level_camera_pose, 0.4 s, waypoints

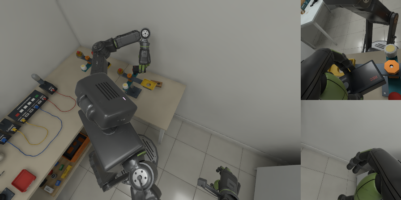R 293 713 -19, 0 100 0, 66 0 75, 53, tips 15 13 124, 24 81 125, 6 81 125, -10 40 66, -21 39 60. L -71 729 654, -13 99 1, -6 -2 100, 44, tips 15 -16 124, 23 -75 125, 6 -75 125, -10 -43 56, -22 -42 51. Base. Camera 1017, -1 88 48, 100 1 0
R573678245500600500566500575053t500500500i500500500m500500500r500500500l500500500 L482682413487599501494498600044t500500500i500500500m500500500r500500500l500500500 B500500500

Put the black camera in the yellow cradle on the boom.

R574678245500600500566500575054r500501500l501500499 L498681391488599507536498593029t503464489i498518496m499518494
